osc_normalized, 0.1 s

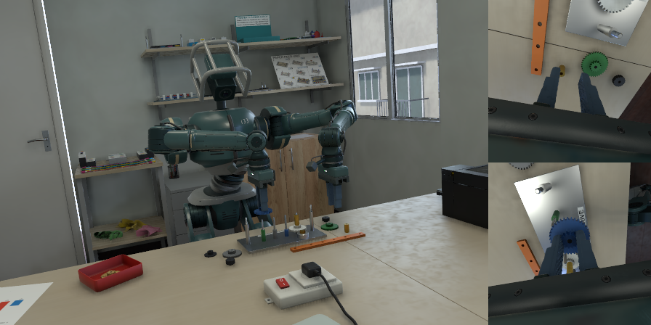R 481 -23 865, -1 0 -100, -100 -1 1, 20. L 544 196 851, 0 0 -100, -100 0 0, 28. Base. Camera 1726 -459 1233, -94 29 -17, 31 94 -10

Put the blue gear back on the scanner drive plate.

[0.039, 0.106, -0.006, 0.000, 0.000, 0.000, 0.75, 0.014, 0.047, -0.079, 0.000, 0.000, 0.000, 0.49, 0.000, 0.000, 0.000]
